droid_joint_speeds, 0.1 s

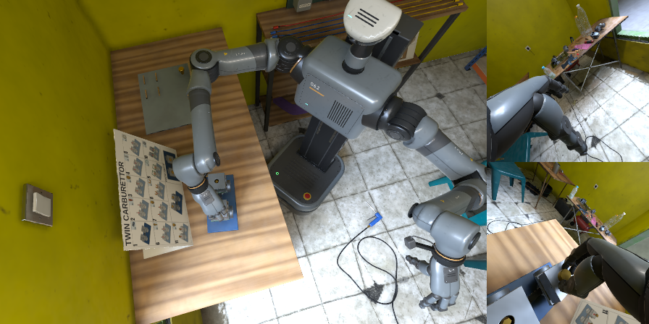R joints 82 58 -75 91 113 -55 -30, 627 -81 144, 0 -1 -100, 28 96 -1, 21, tips 16 26 124, 25 64 126, 6 64 125, -13 40 66. L joints -14 71 34 130 51 -104 64, 423 509 239, 1 0 -100, -64 -77 0, 96, tips 17 13 122, 29 -106 123, 6 -107 125, -18 -107 121. Torso joints 604. Base. Camera 710 148 1064, -27 -28 -92, -65 76 -3

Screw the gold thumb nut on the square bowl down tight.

[0.36, 0.27, -0.70, 0.71, -1.50, 0.60, 2.72, 0.94, 0.000, 0.000, 0.000, 0.000, 0.000, 0.000, 0.000, 0.000, 0.000, 0.000, 0.000, 0.000, 0.01, 0.01, -0.01, 0.00, 0.01, -0.01, 0.01, 0.00, 0.000, 0.000, 0.000, 0.000, 0.000, 0.000, 0.000, 0.000, 0.000, 0.000, 0.000, 0.000, -0.002, 0.000, 0.000, 0.00]
